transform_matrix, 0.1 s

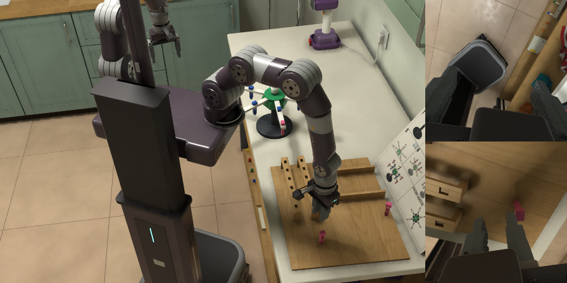R -31 -540 120, 1 1 -100, -56 -83 -1, 26. L 412 218 274, 0 0 -100, 64 -77 0, 94. Base. Camera -1031 -707 1363, 65 34 -68, 40 -91 -7
right matrix: 0.829 -0.559 0.012 -0.031 -0.559 -0.829 0.009 -0.540 0.005 -0.015 -1.000 0.120; gripper: 0.026
left matrix: 0.766 0.642 -0.004 0.412 0.642 -0.766 -0.002 0.218 -0.004 -0.001 -1.000 0.274; gripper: 0.094
base: 0.000 0.000 0.000

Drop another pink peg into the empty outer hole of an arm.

right matrix: 0.766 -0.643 -0.002 -0.061 -0.643 -0.766 0.002 -0.558 -0.003 0.000 -1.000 0.104
left matrix: 0.766 0.643 -0.003 0.411 0.643 -0.766 -0.001 0.219 -0.003 -0.001 -1.000 0.274
